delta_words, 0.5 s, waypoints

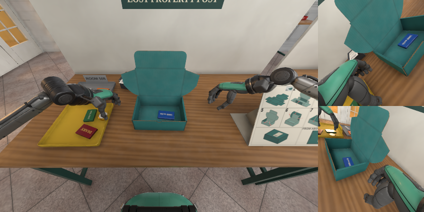R 254 361 346, -24 97 -9, -57 -6 82, 30, tips 15 24 124, 21 69 125, 4 69 125, -13 69 121, -28 72 110. L -214 380 329, 2 100 3, -36 4 -93, 74, tips 15 -2 125, 21 -91 126, 4 -91 125, -12 -91 121, -28 -93 108. Base. Head 0 39. Camera 1279, 0 73 68, 100 0 0

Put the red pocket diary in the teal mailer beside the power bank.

R right 0 tipaway 0 close 1t500500500i500500500m500500500r500501500l500500500 L left 134 down 53 near 54 tipaway 0 open 1t500500500i500500500m500499501r500500500l500500500 B500500500
